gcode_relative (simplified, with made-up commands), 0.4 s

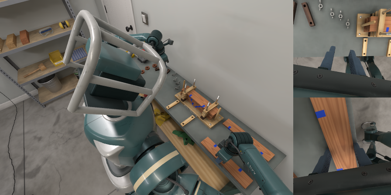R 362 -282 13, -1 0 -100, -100 0 1, 53. L 411 250 214, 22 -5 -98, -22 -98 0, 34. Base. Camera 6 -294 750, 27 59 -76, 84 -53 -11

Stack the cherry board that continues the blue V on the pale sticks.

T1 G91 G1 X0.1 Y-0.5 Z34.9 A0.0 B0.0 C0.0 S43.7
T2 G91 G1 X-30.8 Y25.4 Z2.8 A-0.7 B-2.1 C-2.1 S33.8
